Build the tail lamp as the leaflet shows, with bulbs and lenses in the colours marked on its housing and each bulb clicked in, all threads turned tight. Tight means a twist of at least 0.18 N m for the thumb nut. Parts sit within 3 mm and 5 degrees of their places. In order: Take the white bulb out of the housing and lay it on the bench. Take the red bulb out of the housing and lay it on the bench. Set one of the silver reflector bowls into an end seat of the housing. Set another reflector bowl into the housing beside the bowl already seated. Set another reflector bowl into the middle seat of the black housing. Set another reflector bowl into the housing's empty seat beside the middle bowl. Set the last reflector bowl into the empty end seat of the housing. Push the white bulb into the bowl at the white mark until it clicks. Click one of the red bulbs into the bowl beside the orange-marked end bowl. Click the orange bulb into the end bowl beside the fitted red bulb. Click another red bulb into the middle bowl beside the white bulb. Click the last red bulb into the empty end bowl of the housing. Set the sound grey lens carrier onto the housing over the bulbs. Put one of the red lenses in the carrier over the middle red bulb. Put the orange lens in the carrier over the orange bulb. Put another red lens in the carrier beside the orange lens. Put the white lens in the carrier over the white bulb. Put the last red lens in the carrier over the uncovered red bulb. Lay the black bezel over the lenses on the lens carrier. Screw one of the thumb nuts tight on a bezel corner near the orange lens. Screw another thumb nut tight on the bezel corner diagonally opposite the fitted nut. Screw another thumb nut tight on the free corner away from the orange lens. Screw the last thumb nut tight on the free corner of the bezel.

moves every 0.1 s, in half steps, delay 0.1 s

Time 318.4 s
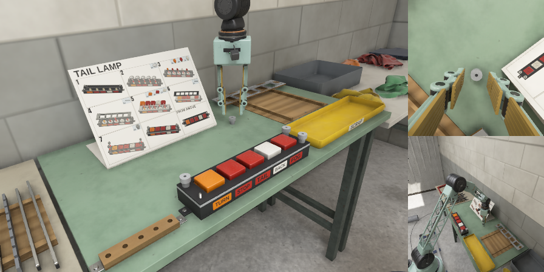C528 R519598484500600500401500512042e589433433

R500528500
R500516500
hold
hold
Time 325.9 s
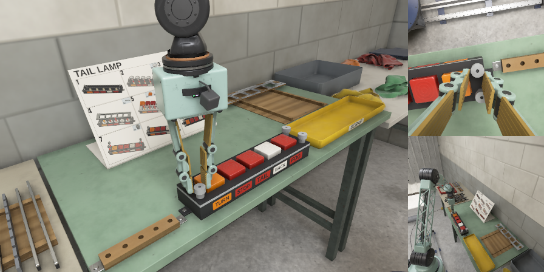C528 R491591371500600499407500463029e579427373

R524498442
R525498466
R511498514
R490500553
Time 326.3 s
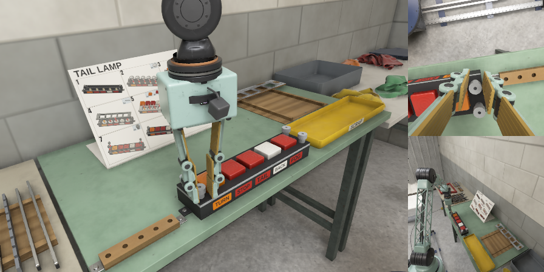C528 R495591364499600501407500463029e582425369

R479500561
R477500535
R492500489
R510500447
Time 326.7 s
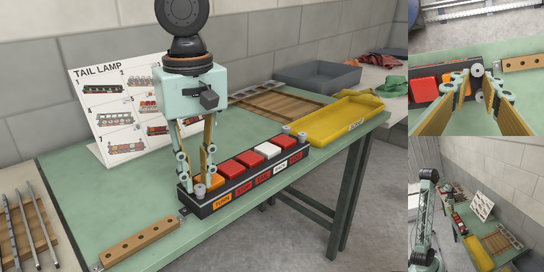C528 R491591371500600500407500463029e579427373

R523500440
R525500466
R511500514
R491500554
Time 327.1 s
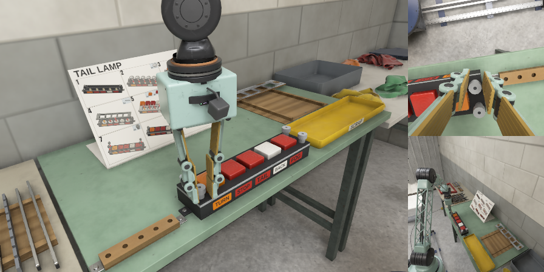C528 R495591364499600501407500463029e581425369

R479500561
R478498534
R484498505
hold
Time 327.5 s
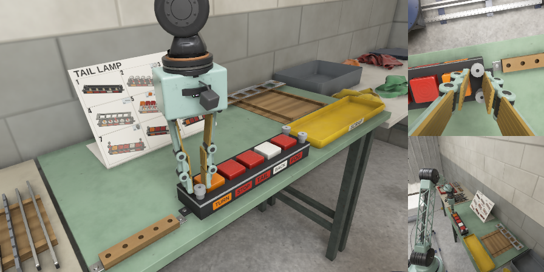C528 R491591371500600500407500463029e578427374

hold
hold
R509500466
R523500437
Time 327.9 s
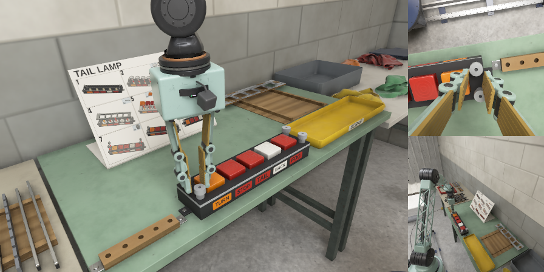C528 R491591370501600500407501463029e579427372

R527500447
R519500488
R502500536
R481500562
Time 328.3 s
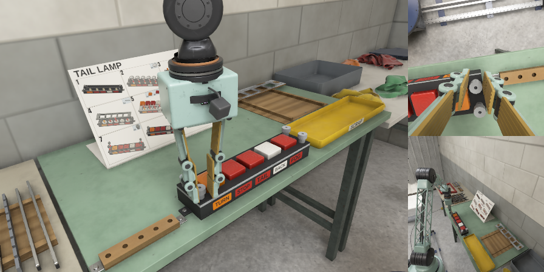C528 R494591365499600501407499462029e581425370

R476500551
R482500513
R502500466
R520500440
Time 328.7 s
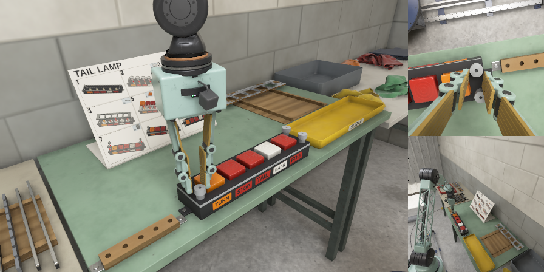C528 R492591370501600500407500463029e579427372

R524500449501500502500
R519500488
R502500536
R483500560
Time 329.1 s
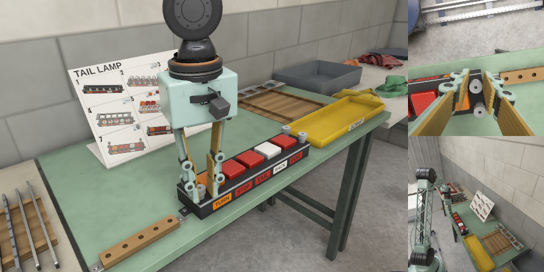C528 R494591365499600501407499462029e581425370

R476500551
R481500514
R499500468
R520500440
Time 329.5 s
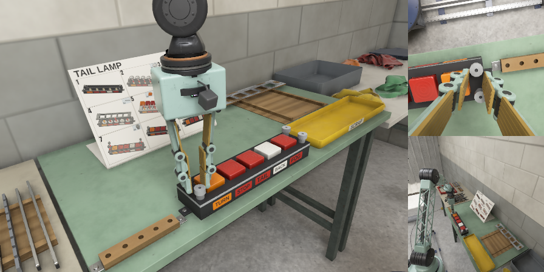C528 R491591370501600500407501462029e579427373

R526500448
R521500484
R501500534
R485500559
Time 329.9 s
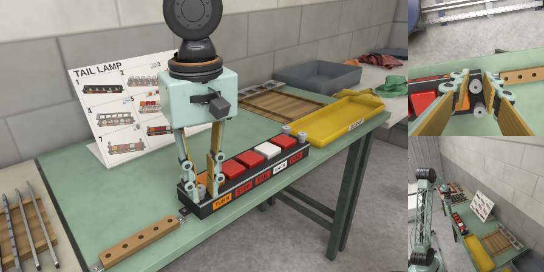C528 R495590365499600501408499462029e581425370

R487502540
R499502496
R506502478
hold
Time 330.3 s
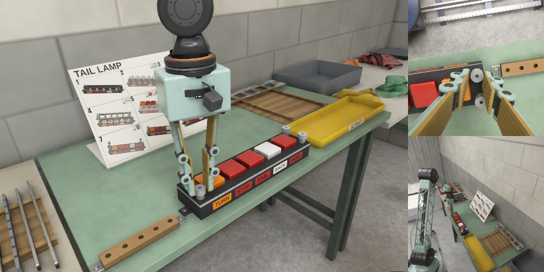C528 R493591368500600500407500463028e580426372

hold
hold
R500500500500500500491
hold
hold
